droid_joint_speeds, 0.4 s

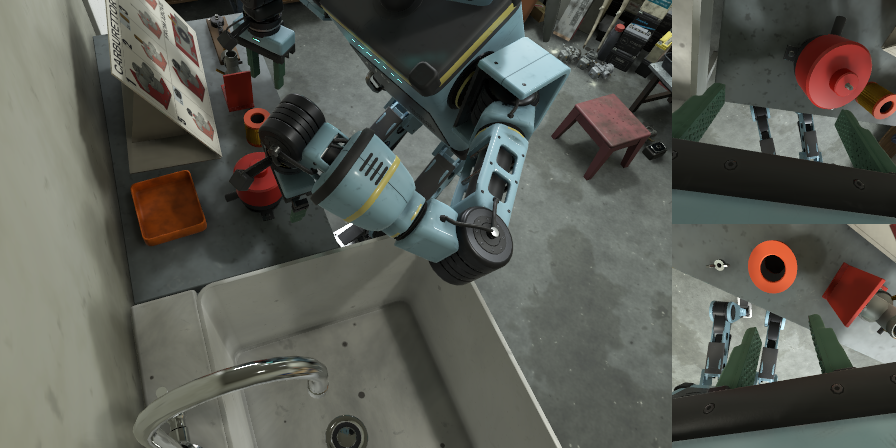R joints 147 38 -86 129 -64 93 -108, 355 -126 141, 0 0 -100, 35 -94 0, 48. L joints 126 36 -68 101 106 -101 55, 492 127 153, -7 -24 -97, -23 -94 25, 110. Torso joints 298. Base. Camera 781 568 878, -37 -38 -85, -78 62 6

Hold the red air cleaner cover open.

[0.01, 0.00, 0.01, 0.00, 0.01, 0.01, 0.00, 0.56, 0.32, -0.43, -0.33, -0.11, -0.01, -0.02, 0.13, 0.00, -0.004, 0.000, 0.000, 0.000]
